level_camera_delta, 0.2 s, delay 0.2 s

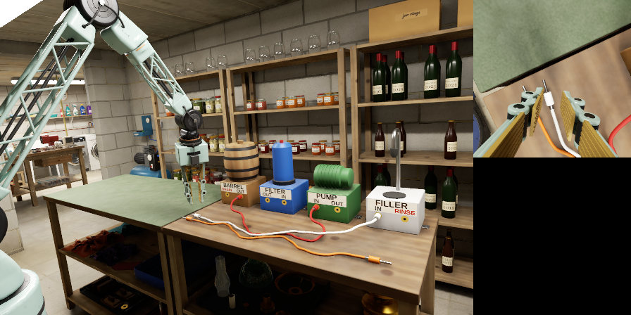R -205 373 1256, -5 99 16, 94 -1 34, 32. Base. Camera 1263, -1 17 99, 100 8 0

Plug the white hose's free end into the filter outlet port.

R498501501501500502500 B500500500
